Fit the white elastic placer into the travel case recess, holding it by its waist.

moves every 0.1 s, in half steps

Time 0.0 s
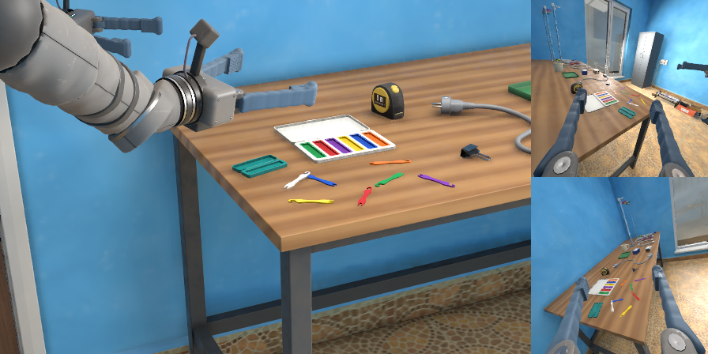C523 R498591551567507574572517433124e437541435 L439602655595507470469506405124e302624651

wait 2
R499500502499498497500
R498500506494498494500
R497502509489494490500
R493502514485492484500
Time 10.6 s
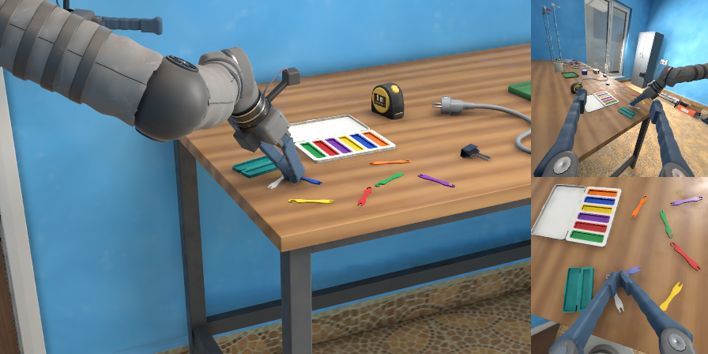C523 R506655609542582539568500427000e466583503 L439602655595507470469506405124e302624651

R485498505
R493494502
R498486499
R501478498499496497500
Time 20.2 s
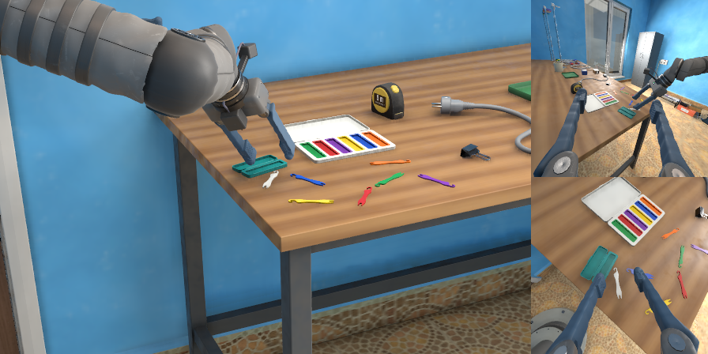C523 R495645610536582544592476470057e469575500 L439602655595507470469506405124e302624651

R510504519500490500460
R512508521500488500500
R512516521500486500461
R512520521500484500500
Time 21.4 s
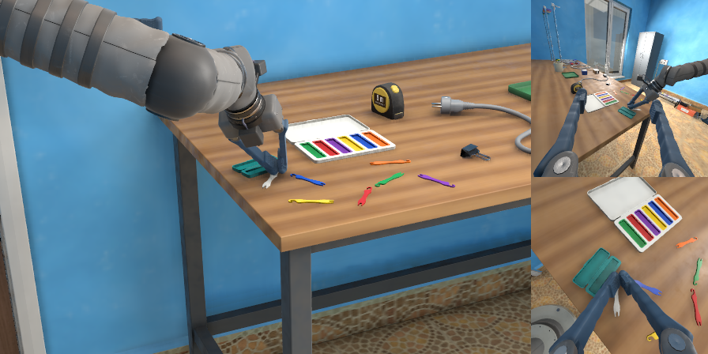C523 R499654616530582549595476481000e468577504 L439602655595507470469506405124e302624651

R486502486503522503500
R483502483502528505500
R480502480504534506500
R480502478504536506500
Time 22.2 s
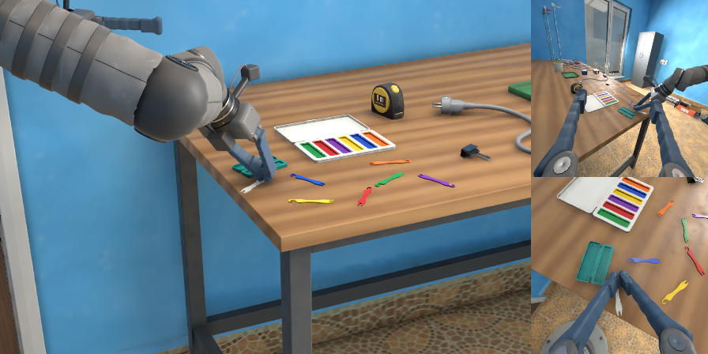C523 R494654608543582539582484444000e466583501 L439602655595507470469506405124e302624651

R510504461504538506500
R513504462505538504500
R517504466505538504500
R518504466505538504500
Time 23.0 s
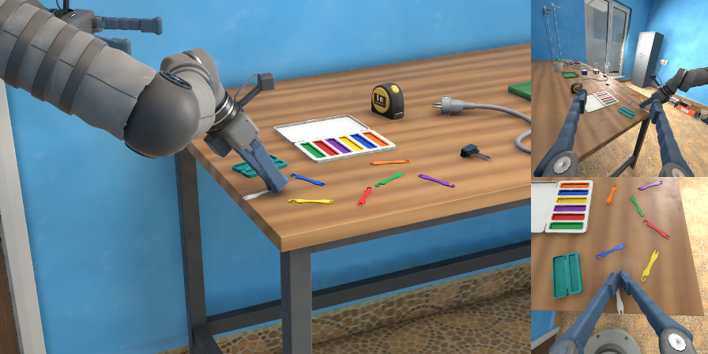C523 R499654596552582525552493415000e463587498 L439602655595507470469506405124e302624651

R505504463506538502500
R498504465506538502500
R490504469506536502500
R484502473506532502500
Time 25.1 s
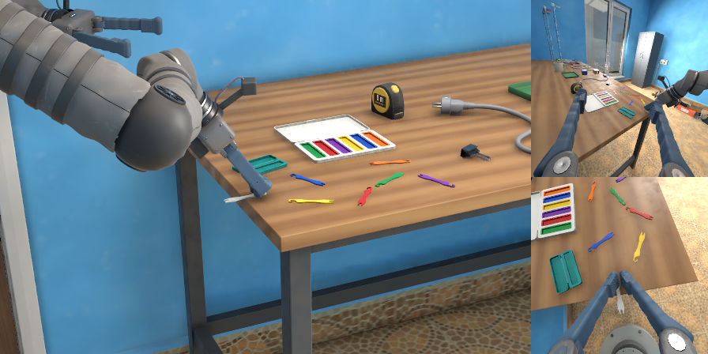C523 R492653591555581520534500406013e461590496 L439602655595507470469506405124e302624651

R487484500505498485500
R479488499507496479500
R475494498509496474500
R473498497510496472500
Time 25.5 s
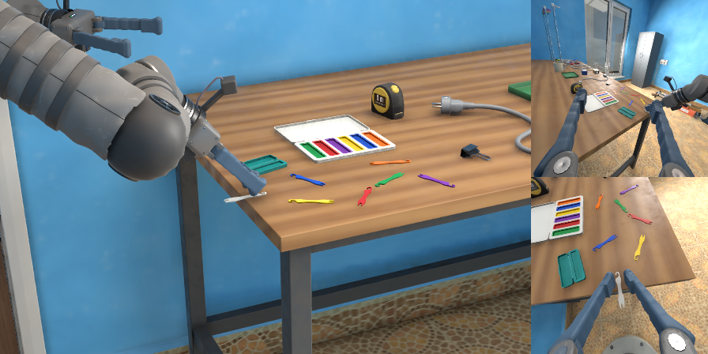C523 R489651591562575524536500407018e459592494 L439602655595507470469506405124e302624651

R477502498509496476500
R481502500507498479500
R487502500505498487500
R494500500
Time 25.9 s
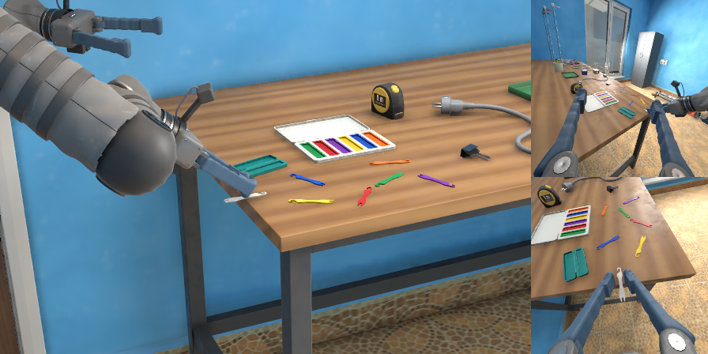C523 R485651591571565528537500407018e456596492 L439602655595507470469506405124e302624651

hold
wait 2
R494506498
R489510496500498500500
R489518496
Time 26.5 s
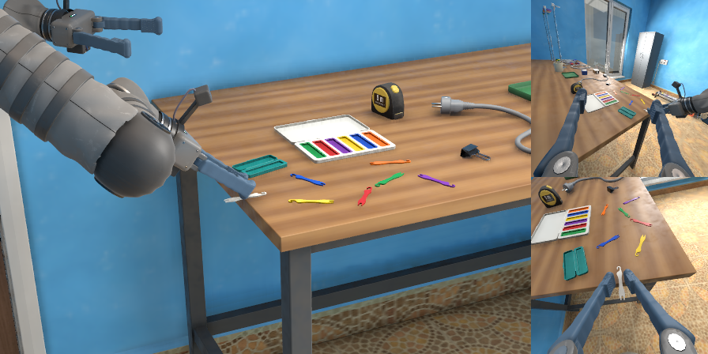C523 R484652591571564529538500407018e456596491 L439602655595507470469506405124e302624651

R496518499
R502516501
hold
R504504501
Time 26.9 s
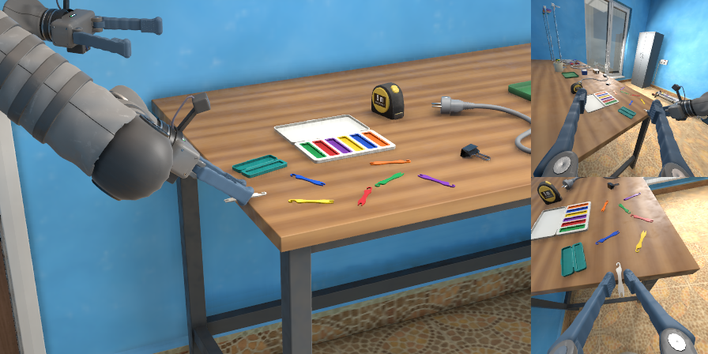C523 R484655590571564529538500408018e455597491 L439602655595507470469506405124e302624651

R506500502
hold
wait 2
R504500501502500501488
hold
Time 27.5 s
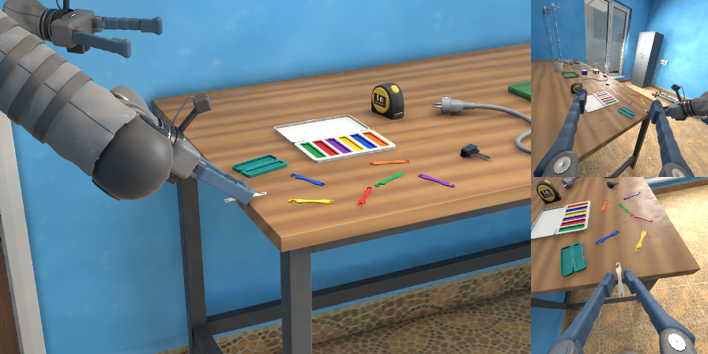C523 R484655591571565529538500408018e455597491 L439602655595507470469506405124e302624651

hold
hold
R503500503
hold
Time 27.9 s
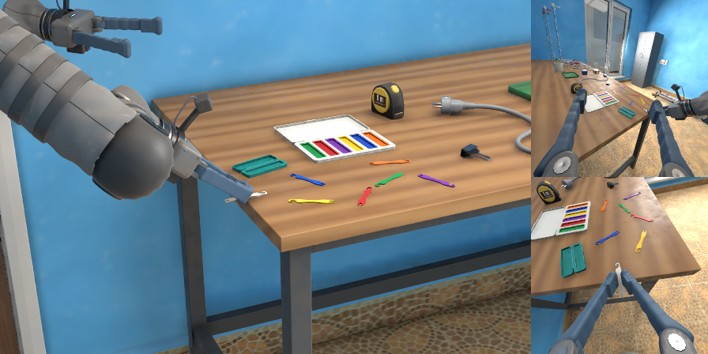C523 R485655591570565529538500408007e455597491 L439602655595507470469506405124e302624651

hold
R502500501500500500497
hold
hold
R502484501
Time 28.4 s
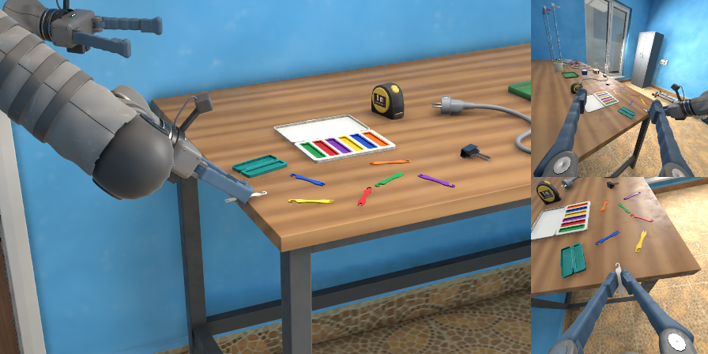C523 R485655591570565529538500408006e455597491 L439602655595507470469506405124e302624651

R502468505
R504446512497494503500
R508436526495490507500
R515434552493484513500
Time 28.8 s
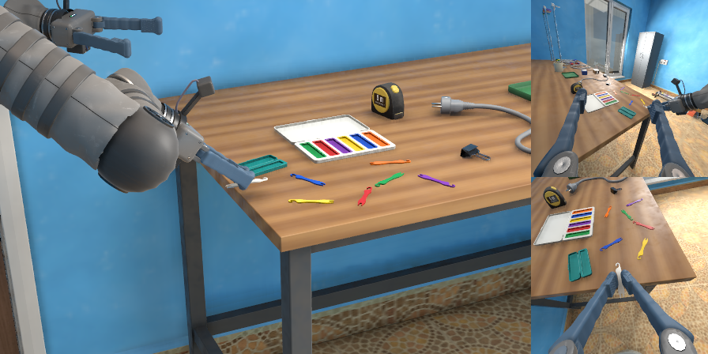C523 R485647592569566530541500409008e458594491 L439602655595507470469506405124e302624651

R523444578492480516504
R526470599489478519500
R529498604491478520500
R526522594491480518500
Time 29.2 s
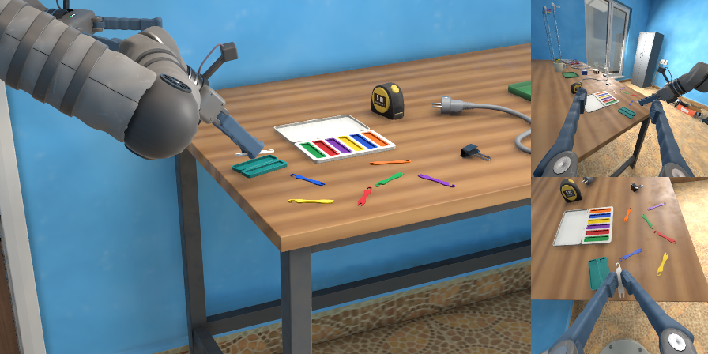C523 R489641605559573533550499413007e463588503 L439602655595507470469506405124e302624651

R523534578495482515504
R517536555497486509500
R511534536498492506500
R506524519499496502500
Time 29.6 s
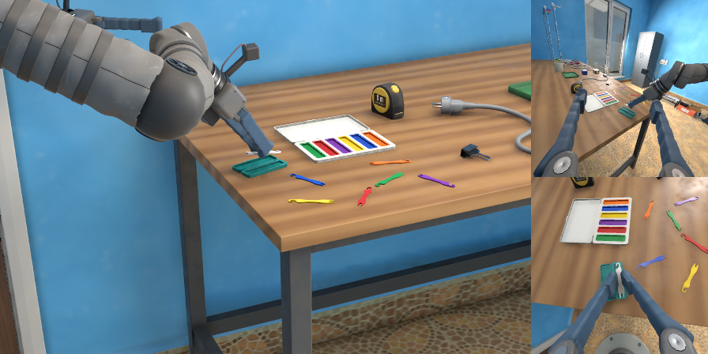C523 R493646619549579536558500419007e464587513 L439602655595507470469506405124e302624651

hold
hold
hold
hold
R498506499
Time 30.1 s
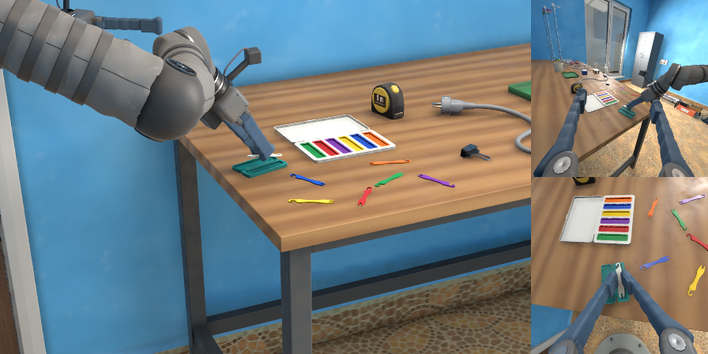C523 R493648620549579536559500419007e464587514 L439602655595507470469506405124e302624651

R498514499501500498500
R498518499
R500518500
R500514500501502498500
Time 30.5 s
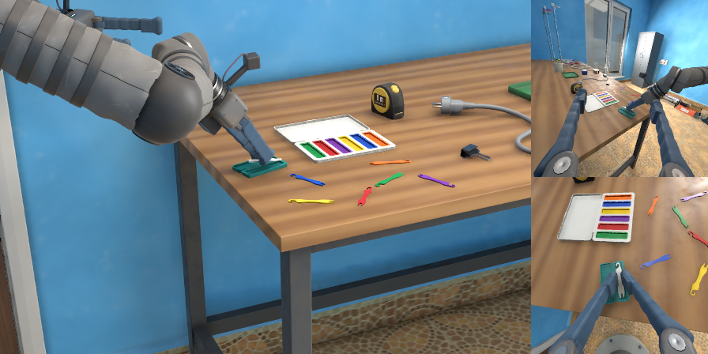C523 R493651620550579536559500419007e463589513 L439602655595507470469506405124e302624651

R500510500
R500506500
hold
hold
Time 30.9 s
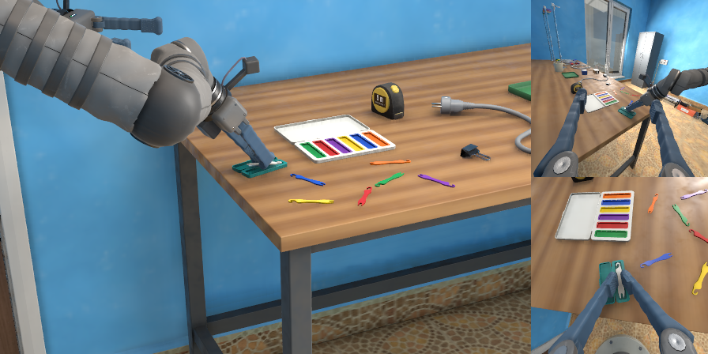C523 R493652620550579536558500419007e462589514 L439602655595507470469506405124e302624651

hold
hold
R500500500500500500510
R500500500500500500507
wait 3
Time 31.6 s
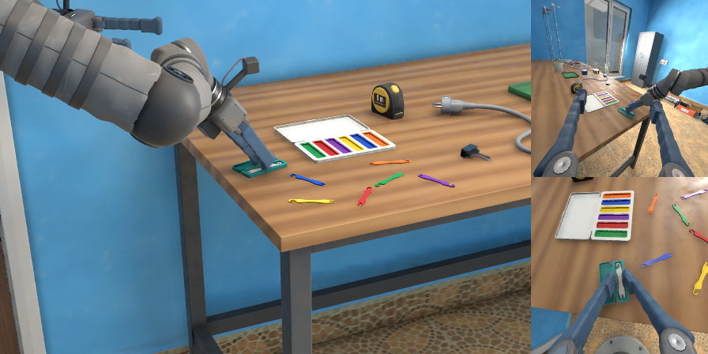C523 R493652620550579536558500419014e462589514 L439602655595507470469506405124e302624651

hold
R500494500
R500482500
R498466499
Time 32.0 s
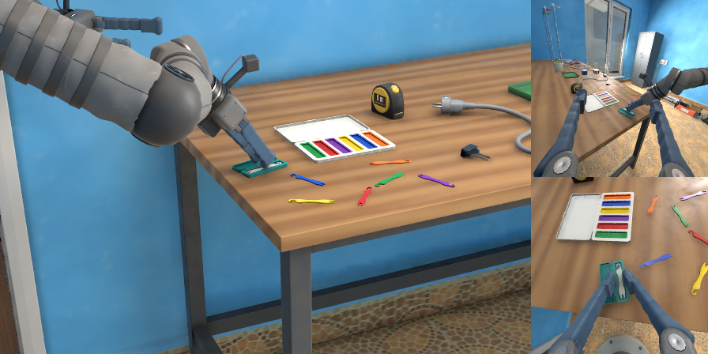C523 R493650620550579536558500419014e463589514 L439602655595507470469506405124e302624651

R495450496
R492438493500500500526
R487426489
R483424490
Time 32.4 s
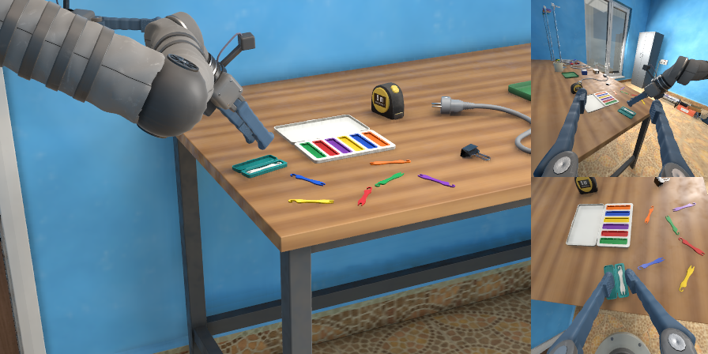C523 R491639619550578536558500419035e465586512 L439602655595507470469506405124e302624651

R483428490
R486448491
R495468496
hold
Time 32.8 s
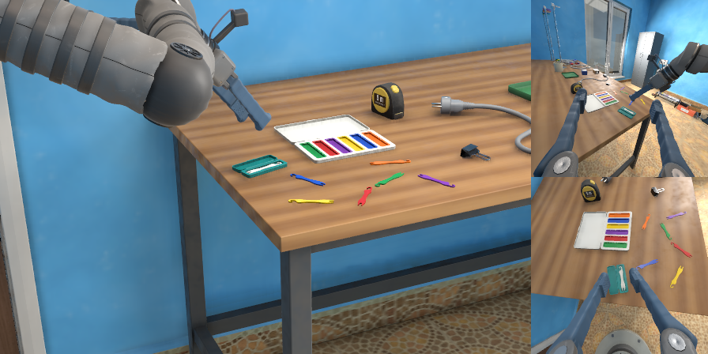C523 R489631617550578536558500419040e467582511 L439602655595507470469506405124e302624651

R500498500
hold
hold
hold
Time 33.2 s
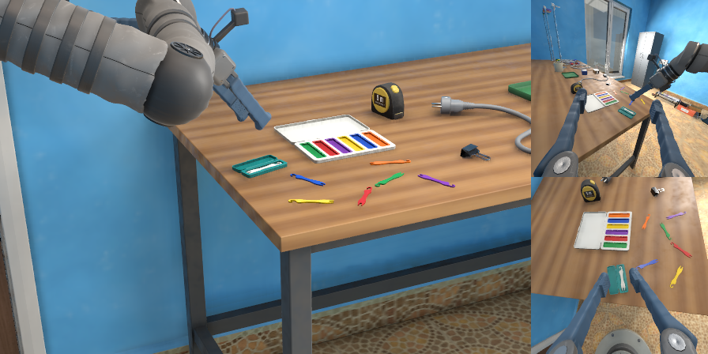C523 R489631617550579536558500419040e467581511 L439602655595507470469506405124e302624651

hold
hold
hold
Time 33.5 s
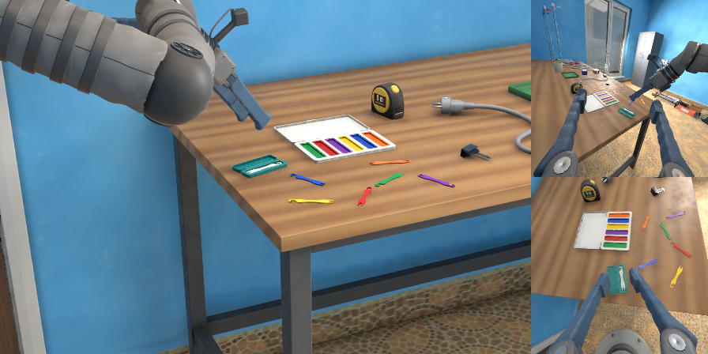C523 R489631617550579536558500419040e467581511 L439602655595507470469506405124e302624651

hold
hold
hold
hold
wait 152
done
